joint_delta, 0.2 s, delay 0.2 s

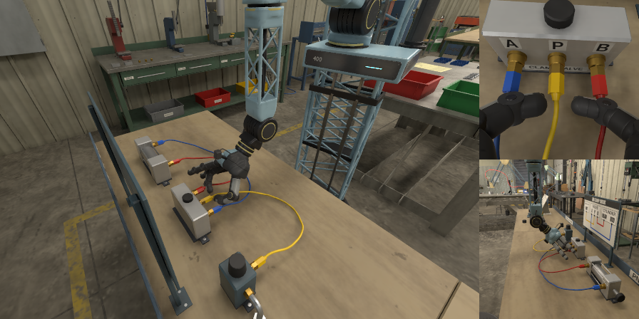R joints 5 63 1 117 11 -44 87, 749 -80 904, 67 -17 -73, -23 -97 1, 26, tips 0 -26 157, 30 121 160, 0 24 158, -30 122 159. Torso joints 739. Base. Camera 1070 329 1439, -60 -53 -60, -66 75 -1

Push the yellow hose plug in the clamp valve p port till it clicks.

R499499501502502499500520t500489501i500504496m500507502r500501499 B500500500
